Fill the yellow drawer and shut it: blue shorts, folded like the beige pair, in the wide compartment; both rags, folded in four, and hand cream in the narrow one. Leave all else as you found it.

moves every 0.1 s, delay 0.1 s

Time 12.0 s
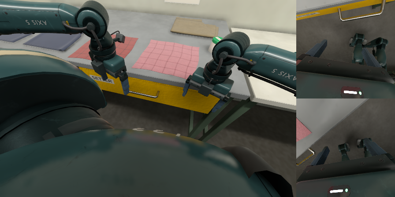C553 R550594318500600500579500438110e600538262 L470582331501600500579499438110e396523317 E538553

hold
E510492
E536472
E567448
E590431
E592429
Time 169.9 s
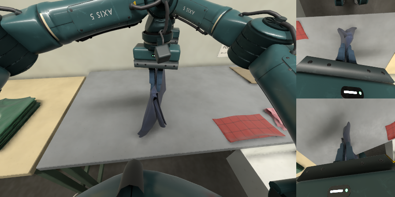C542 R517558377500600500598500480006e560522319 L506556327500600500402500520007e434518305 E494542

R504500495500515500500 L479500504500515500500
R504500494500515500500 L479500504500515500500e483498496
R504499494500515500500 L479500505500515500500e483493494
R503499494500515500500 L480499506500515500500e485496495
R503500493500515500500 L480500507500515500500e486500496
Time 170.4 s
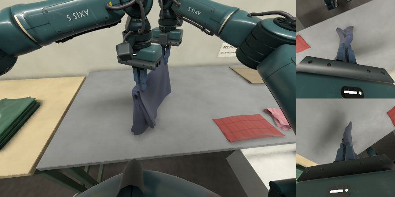C542 R519558374501600500588500453006e565522318 L494557329500600500412500547007e425518304 E494542

R503500492500515501500 L481500508501515500500e487504497
R502499491500515501500 L481500509501515500500
R502499491500515500500 L482500509500515501500
R501500490500515500500 L482500509500515501500
R501500490500515500500e510497497 L483499510500515500500
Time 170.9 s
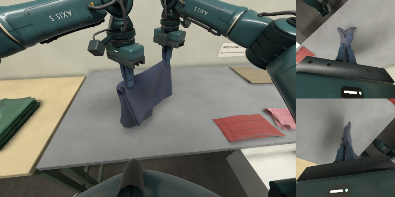C542 R520558370500600500572500431006e571522317 L484556333500600500428500569007e418520302 E494542

R500499490499515500500e508495497 L483499510500515500500e490498495
R499499489499515500500 L484500511501515500500e491493494
R498500488500515500490 L484500511501515500500e492495495
R498500488500515500500 L486500511500515500500
R498500488500515500500 L486500512500515500500
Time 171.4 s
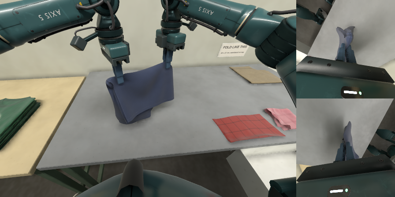C542 R520558364500600500550500414006e575520316 L475557339500600500450500586007e413520300 E494542

R497500488500516500500 L486500513500516500500
R496499488500516500500 L487500513501516500500
R495499487500515501500 L488499513501515500500
R495499486500515501500 L489499513500515500500
R495500488499514500500 L490500512500514500500
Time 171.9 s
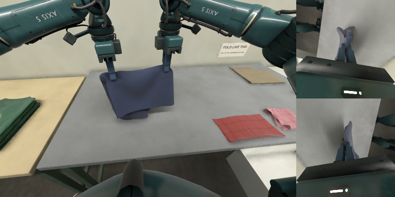C542 R518558358500600500524500403005e578520315 L468557346500600500476500597007e411521300 E494542

R496500492499509500500 L494500507500509500500
hold
L500500500
hold
hold
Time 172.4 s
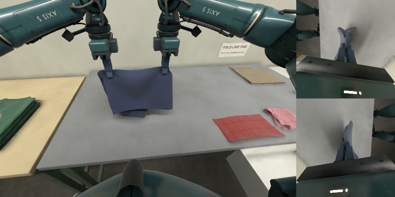C542 R517558354500600500511500401005e579519315 L465557349500600499489501599007e411522300 E494542

L500499500
hold
R500499500500501500500
hold
hold
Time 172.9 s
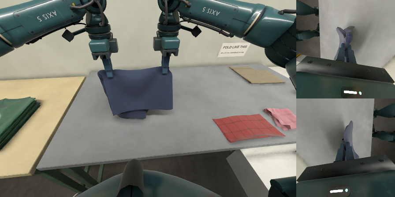C542 R517558354500600500511500401005e579519315 L465557349500600499489501599007e411522300 E494542

R500500500
hold
hold
hold
hold
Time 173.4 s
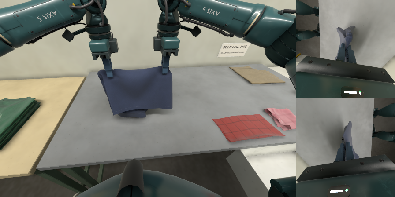C542 R517558354500600500511500401005e579519315 L466557349500600500489500599007e411522300 E494542

hold
hold
hold
hold
hold
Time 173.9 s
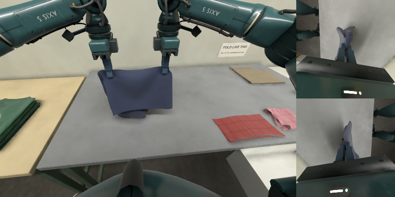C542 R517558354500600500511500401005e579519315 L466557349500600500489500599007e411522300 E494542

hold
hold
hold
hold
hold
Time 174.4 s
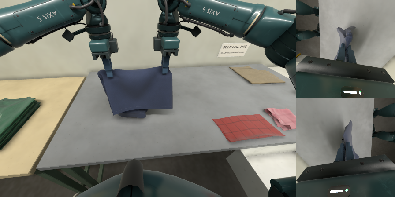C542 R517558354500600500511500401005e579519315 L466557349500600500489500599007e411522300 E494542

hold
hold
hold
hold
hold
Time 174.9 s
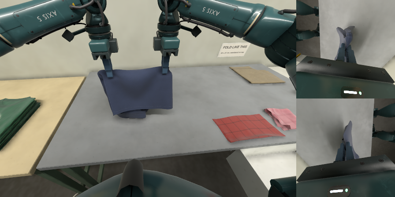C542 R517558354500600500511500401005e579519315 L466557349500600500489500599007e411522300 E494542

hold
hold
hold
hold
hold
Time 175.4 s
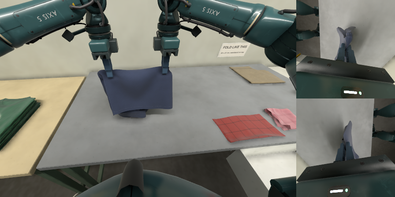C542 R517558354500600500511500401005e579519315 L466557349500600500489500599007e411522300 E494542

hold
hold
hold
B499499500
B493496500
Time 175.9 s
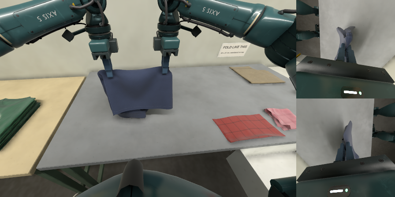C542 R517558354500600500511500401005e579519315 L466557349500600500489500599007e411522300 E494542

B485491500
B475486500
B466480500
B459476501
B453472501
